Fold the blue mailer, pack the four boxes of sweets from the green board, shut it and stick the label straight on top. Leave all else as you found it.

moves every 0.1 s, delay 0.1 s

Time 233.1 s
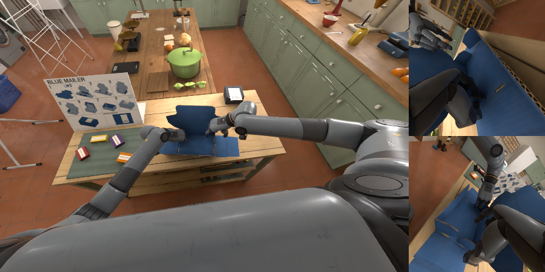C558 R516650341502599512401500511048t517502624i527590625m506544575r487541567e611573289 L468673348495591541401500489000t515467607i524454608m506453567r486457556e419616246 E492559

Ri500501500m500500501
Rt500497500i500505500m500501511r500499504
Rt500491500i501511500m500515534r500502525
Rt500488499i501513499m500537545r499528549
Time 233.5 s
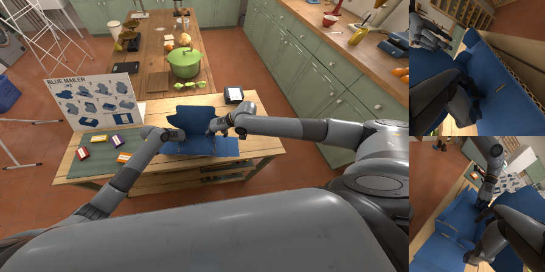C558 R516650341502599512401500511057t517498624i528596625m506546591r487539576e611573289 L468673348495591541401500489000t515467607i524454608m506453567r486457556e419616246 E492559

Rt500489498m500557534r496554546
Ri500505498m500541514r495561524
Ri500502499m500524501r497534505
Rm500512500r499515498
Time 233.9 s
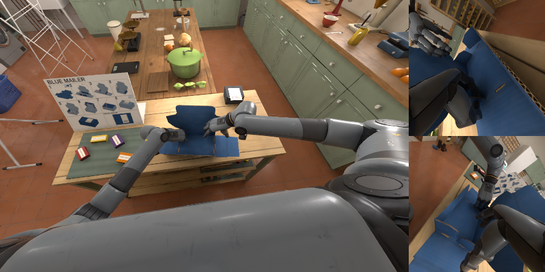C558 R516650341502599512401500511096t517488622i529604624m506598625r483597623e611573289 L468673348495591541401500489000t515467607i524454608m506453567r486457556e419616246 E492559

Rm500507500r499507499
hold
hold
hold
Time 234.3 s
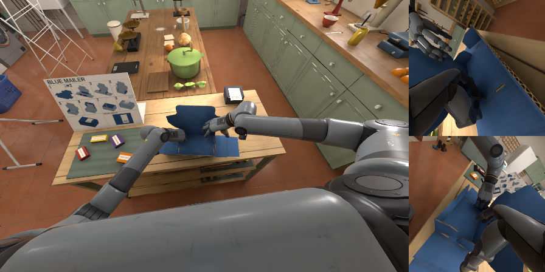C558 R516650341502599512401500511096t517487622i529602625m506607625r482607621e611573289 L468673348495591541401500489000t515467607i524454608m506453567r486457556e419616246 E492559

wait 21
R500505501t500508502i500501500m500499500r500498500 L500500501498500500500
R501510502t500511502i500497500m500495500r500495500 L500500502497500500500
R501512503t500510501i500496500 L500499502496500500500
R501511504t500506500i500495500m500495500r500496500 L500499502496500500500
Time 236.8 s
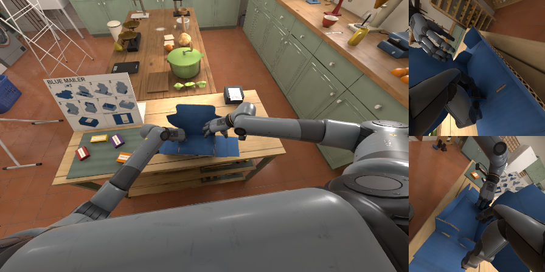C558 R516654342502599512401500511086t517498624i528598625m506602625r482602621e610574290 L468673349495593537401499489000t515467607i524454608m506453567r486457556e419615248 E492559

R500510503t500504500i500496500m500495500r500496500 L500500501
R500510502t500506500i500495500m500495500r500496500
R500509502t500506500i500496500m500495500r500496500
R500508502t500506500i500496500m500495500r500496500
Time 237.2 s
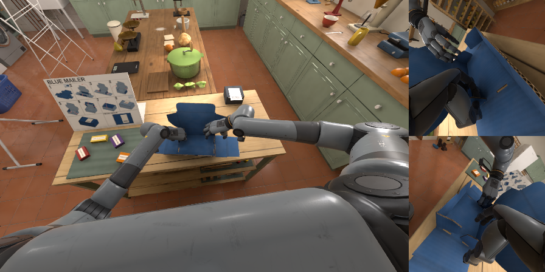C558 R516658343502599512401500511073t517505624i528593625m506596625r483597621e608577290 L468672349495593536401499489000t515467607i524454608m506453567r486457556e419615249 E492559

R500506501t500506500i500496500m500495500r500496500
R500506501t500506500i500496500m500495500r500496500
R500506501i500496500m500495500r500496500
R500506501t500504500i500496500m500495500r500496500
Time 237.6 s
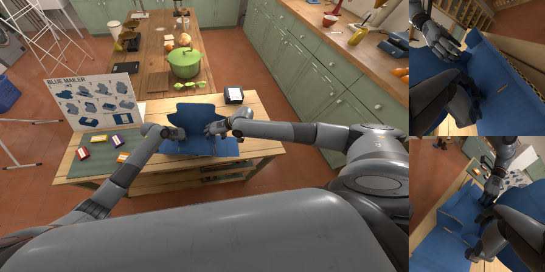C558 R516661344502599512401500511061t517511624i527588625m506589625r483592621e607578290 L468672349495593536401499489000t515467607i524454608m506453567r486457556e419615249 E492559

R500505501t500503500i500496500m500495500r500496500
R500506501t500503500i500496500m500495500r500496500
R500506501t500503500i500496500m500495500r500495500
R500506501t500503500i500496500m500495500r500496500
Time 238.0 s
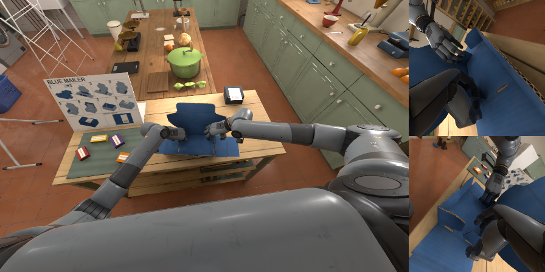C558 R516663344502599512401500511053t517514624i527583625m506584625r484587621e607579290 L468672349495593536401499489000t515467607i524454608m506453567r486457556e419615249 E492559

R500505501t500503500i500495500m500495500r500495500
R500505501t500503500i500495500m500495500r500495500
R500506501t500503500i500495500m500495500r500495500
R500506501t500503500i500495500m500495500r500495500
